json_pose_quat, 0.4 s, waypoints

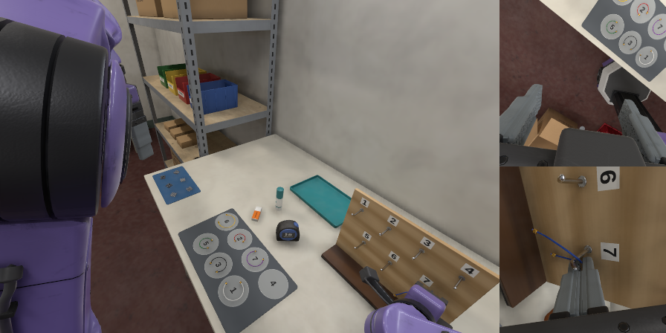R 509 -164 903, 77 -39 -50, 48 -15 86, 3. L 355 467 1173, 0 0 -100, 0 -100 0, 94. Base. Camera 127 44 1402, 71 41 -57, 50 -87 0
{"right": {"position": [0.509, -0.164, 0.903], "rotation": [0.436, 0.717, 0.486, 0.245], "gripper": 0.003}, "left": {"position": [0.355, 0.467, 1.173], "rotation": [0.000, -1.000, 0.000, -0.001], "gripper": 0.094}, "base": [0.000, 0.000, 0.000]}

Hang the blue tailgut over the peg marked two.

{"right": {"position": [0.505, -0.164, 0.908], "rotation": [0.436, 0.716, 0.487, 0.245], "gripper": 0.006}}
